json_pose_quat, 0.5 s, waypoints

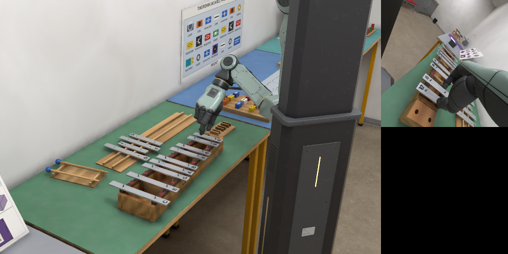R 284 216 120, 5 19 -98, -67 73 11, 17, tips 19 32 149, 20 84 150, 8 53 77, -13 51 68. Base. Camera -1387 787 994, 86 -26 -44, -28 -96 3
{"arm": {"position": [0.284, 0.216, 0.120], "rotation": [0.057, -0.356, 0.929, 0.080], "gripper": 0.017, "thumb": [0.019, 0.032, 0.149], "index": [0.020, 0.084, 0.150], "middle": [0.008, 0.053, 0.077], "ring": [-0.013, 0.051, 0.068]}, "base": [0.000, 0.000, 0.000]}

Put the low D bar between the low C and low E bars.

{"arm": {"position": [0.316, 0.359, 0.121], "rotation": [0.025, -0.357, 0.933, 0.045], "gripper": 0.015, "thumb": [0.019, 0.033, 0.149], "index": [0.020, 0.080, 0.150], "middle": [0.008, 0.053, 0.086], "ring": [-0.013, 0.049, 0.079]}}
